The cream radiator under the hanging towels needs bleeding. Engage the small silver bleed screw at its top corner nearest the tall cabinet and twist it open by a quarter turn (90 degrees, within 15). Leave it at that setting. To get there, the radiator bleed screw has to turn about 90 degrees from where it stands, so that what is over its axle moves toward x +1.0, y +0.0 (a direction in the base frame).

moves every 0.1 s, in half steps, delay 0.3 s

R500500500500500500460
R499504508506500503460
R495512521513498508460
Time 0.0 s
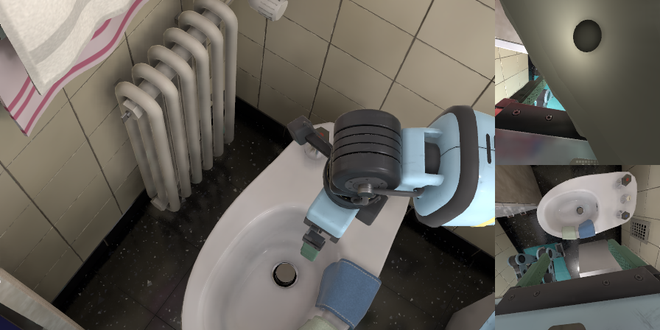C567 R535702313501600500557500582110e609664300 L458718255499600500556501583110e424697194

R490524537520498515460
R484534548527500522469e526552504
R471544554532504529500e531548497
R461550555533508535500e530534487
R449554553528516541500
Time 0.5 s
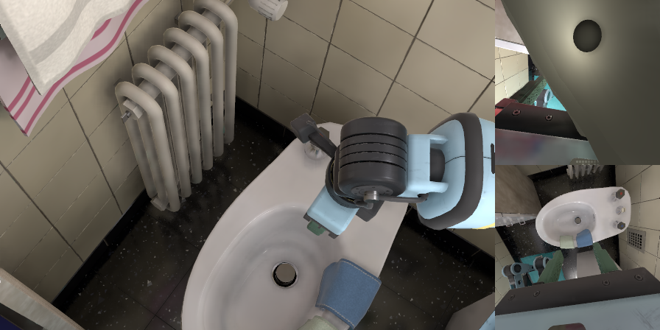C567 R534706319493599511557495582050e611669301 L458718255499600500556501583110e424697194

R439558551523522544500
R428560544520526544500
R424560535514530541500
R421558528508536540500
R417556524504540537500
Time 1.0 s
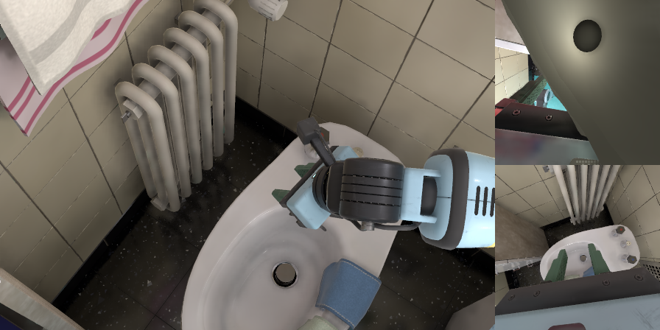C567 R521721333464585539569497572040e617678300 L458718255499600500556501583110e424697194

R414552521503542533500
R414548521501544531500
R416546521502546525500e377634548
R418540522503546519500e366614532
R415528523506546515500e356598516
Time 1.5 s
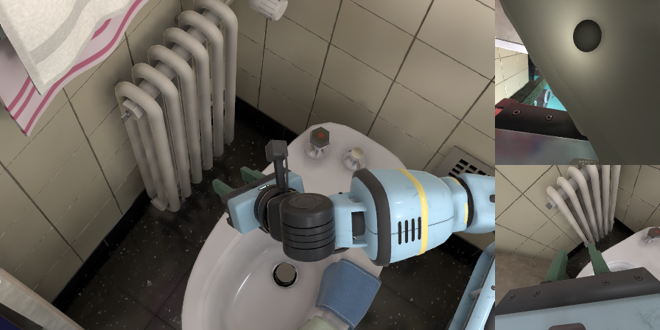C567 R499735340455568558587518546040e603698315 L458718255499600500556501583110e424697194

R417524526507546507500e352578503
R427514527512542502500e363538499
R437504529515534496500e385494500
R449494530517526493500e408460504
R461486528518520491500e428448505
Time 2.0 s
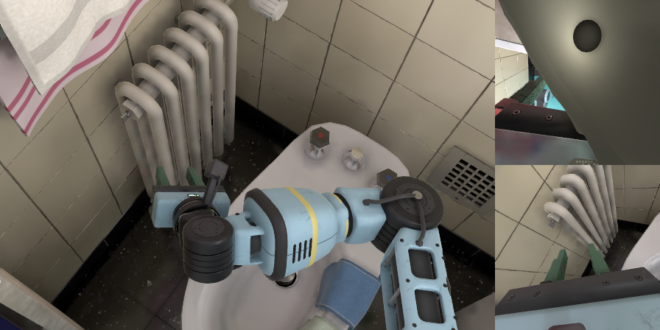C567 R476744347474559577595530509040e567727323 L458718255499600500556501583110e424697194

R472484526518514489500e445452504
R478482525516508488500e457460501
R484482522513506492500e470468499
R489486517511504494500e480474499
R494492511e490486498
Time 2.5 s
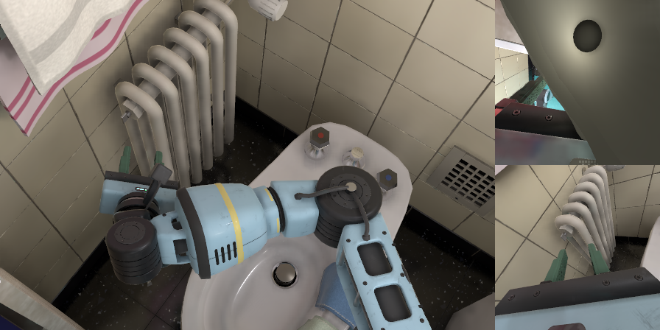C567 R465742354494547588597523494040e543719323 L458718255499600500556501583110e424697194

R497498504502500498500e496494499
R498500500
hold
R500500500500500500478
R495506503503504496500
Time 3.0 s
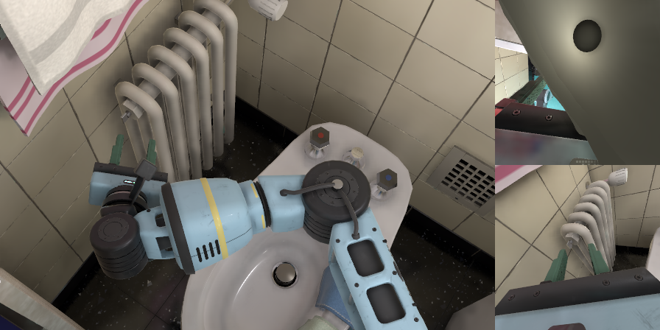C567 R462739358499540592598518493040e538713323 L458718255499600500556501583110e424697194

R487514508507510491500e461492490
R477520515512518486500e436488480
R471522518517522482500e420492469
R469526519519524481500e411504458
R470528524519524481500e409512447
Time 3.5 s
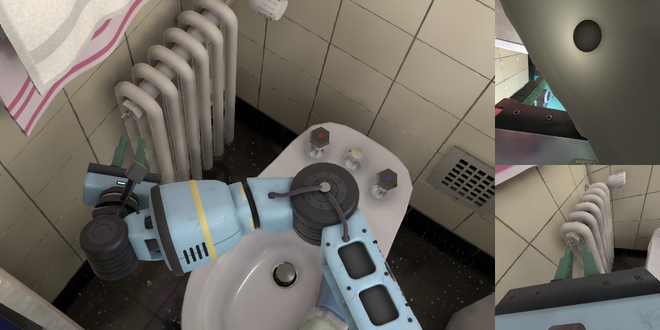C567 R460740359506536593598514488018e534713322 L458718255499600500556501583110e424697194

R477524531517522482500e420512445
R486518536512518486500e435510449
R496510538507510493500e459504467
R507504533505504497500e486494488
R510502524e500488500
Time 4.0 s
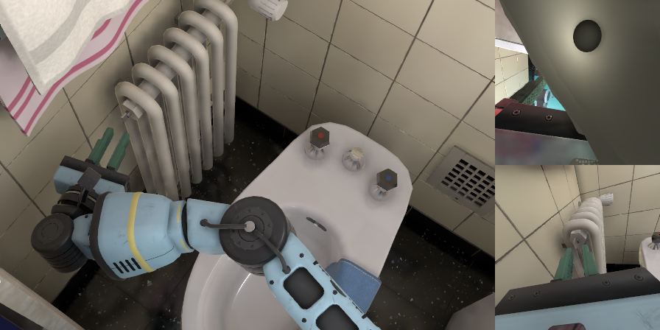C567 R453747367531517594595501468018e511714310 L458718255499600500556501583110e424697194

R508502515e503490505
R505500509e503494505
hold
hold
R500502500500500500482
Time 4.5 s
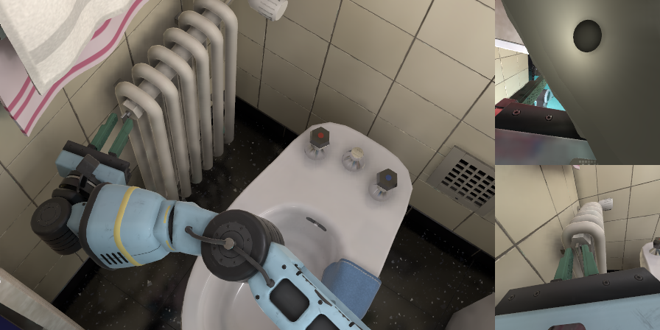C567 R455748373535513593594500465018e506713306 L458718255499600500556501583110e424697194

hold
hold
hold
hold
hold
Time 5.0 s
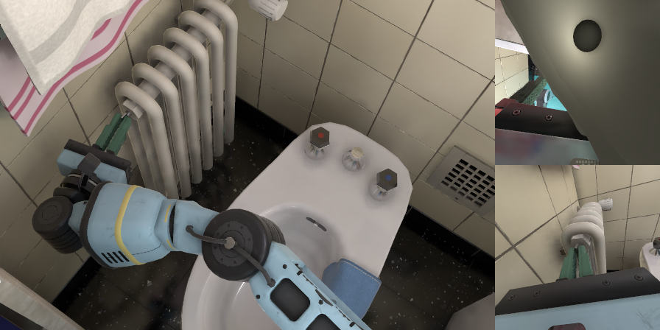C567 R455748374535513593594500465007e506713307 L458718255499600500556501583110e424697194

R498500500494496487500
R498500500488494472500e496480499
R498500500483490455500e488470496
R498498498479488438500
R498498498473486425500
R498498498470486420500
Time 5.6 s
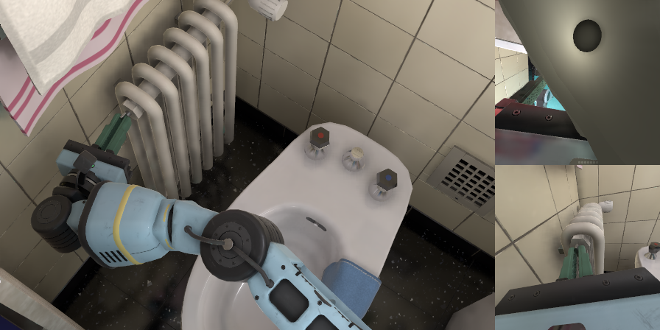C567 R455748374536514592593489466007e505711306 L458718255499600500556501583110e424697194

R498498498469486416500
R498496498469486416500
R498496498470486420500
R498496498473486427500
R500496500477488438500
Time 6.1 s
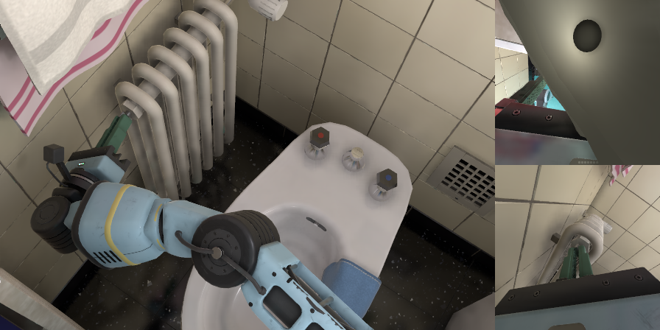C567 R455748373536514592566426486007e503707305 L458718255499600500556501583110e424697194

R500496500483492453500
R500498500490496474500
hold
hold
R500498500500500500515
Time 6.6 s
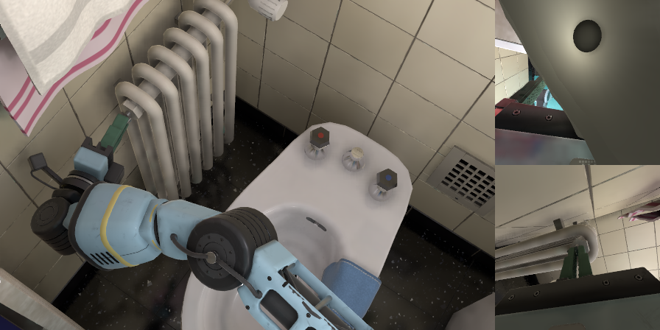C567 R455747373535514593513401510006e502704304 L458718255499600500556501583110e424697194

hold
hold
hold
R500500498500500500540
R500498490500500500540
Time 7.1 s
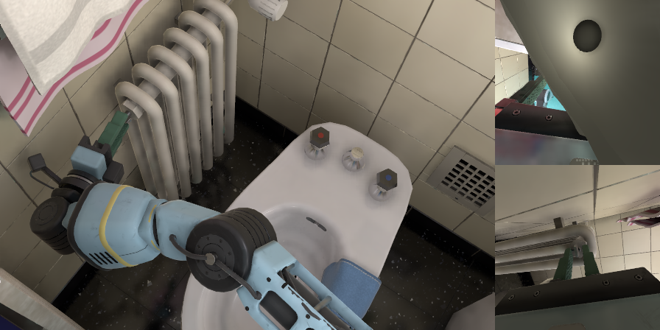C567 R455747373535514593506401512021e501704304 L458718255499600500556501583110e424697194

R497498479500498500540
R500496464502492502540
R507494453502488502540e527470524
R522494453502482502535
R535496455502476502500
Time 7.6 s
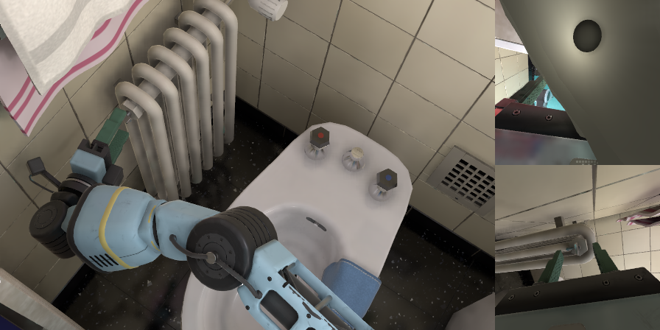C567 R455747372535514593506401513056e502703304 L458718255499600500556501583110e424697194

R543498460504474503500
R541500468504474503500
R536502477502480502500
R528500486500486502500
R515500492500492500500
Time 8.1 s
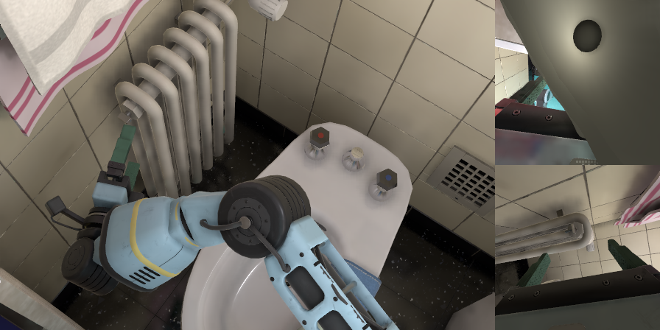C567 R461746358516513598506401512110e513693313 L458718255499600500556501583110e424697194

hold
hold
hold
hold
hold
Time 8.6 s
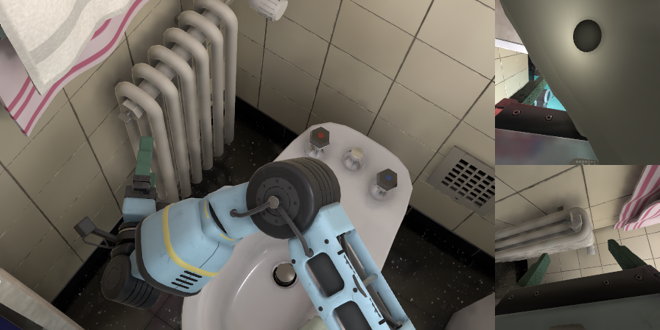C567 R468746355504512599505401512110e521689317 L458718255499600500556501583110e424697194

hold
hold
hold
hold
hold
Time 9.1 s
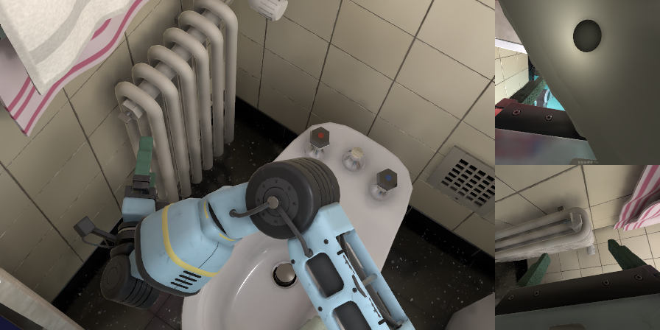C567 R467746355504512599505401512110e521689317 L458718255499600500556501583110e424697194

hold
hold
hold
hold
hold
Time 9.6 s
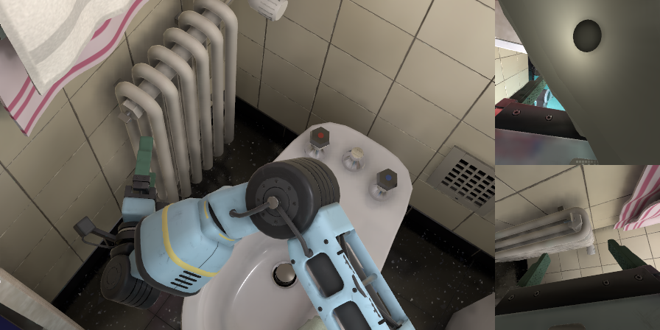C567 R467746355505512599505401512110e521689317 L458718255499600500556501583110e424697194

done
